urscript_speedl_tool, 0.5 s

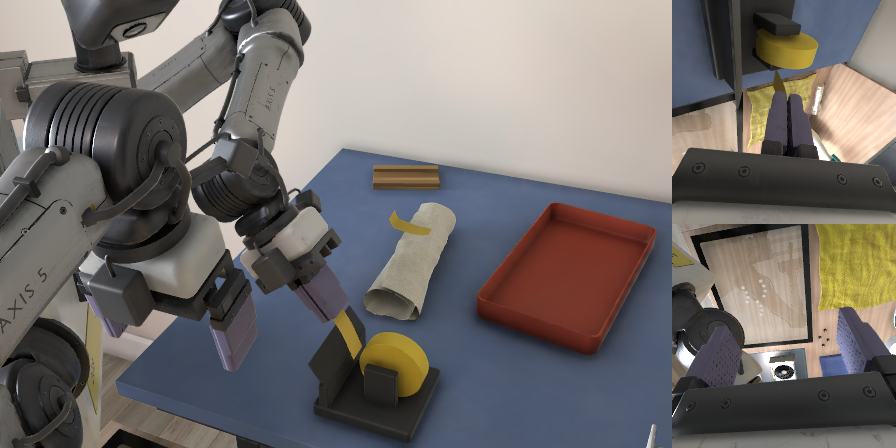R -133 367 452, 8 98 19, 92 0 -40, 94. L -24 522 676, 57 78 -27, 71 -63 -33, 2. Base. Camera 669, -2 53 85, 100 3 0

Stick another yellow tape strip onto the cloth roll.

speedl(in_tool([0.000, 0.000, 0.000, 0.00, 0.00, 0.00]), a=5) # right
rq_move(0) # right
speedl(in_tool([0.177, -0.005, -0.039, -0.10, 0.01, -0.01]), a=5) # left
rq_move(255) # left
set_base([0.000, 0.000, 0.000])
